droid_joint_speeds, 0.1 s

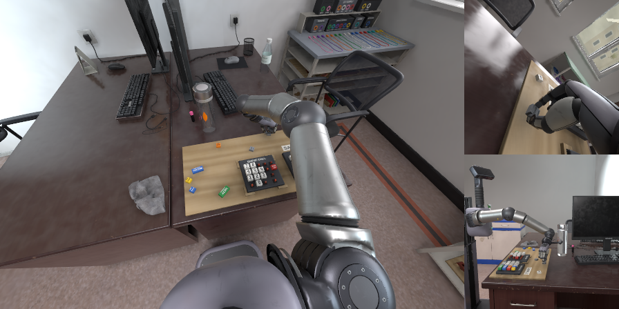R joints 105 17 31 56 101 90 -45, 570 -298 39, -5 -16 -99, -30 -94 17, 8, tips 13 23 105, 13 51 106, 5 37 59, -8 34 52. Torso joints 670. Base. Camera 122 -18 572, 56 -13 -82, -22 -97 0

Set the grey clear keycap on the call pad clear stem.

[0.66, 0.22, 0.00, 1.42, -0.06, 0.00, 0.65, 1.00, 0.000, 0.000, 0.000, 0.000, 0.000, 0.000, 0.000, 0.001, -0.020, 0.000, 0.000, 0.000, 0.000, 0.000, 0.000, 0.00]
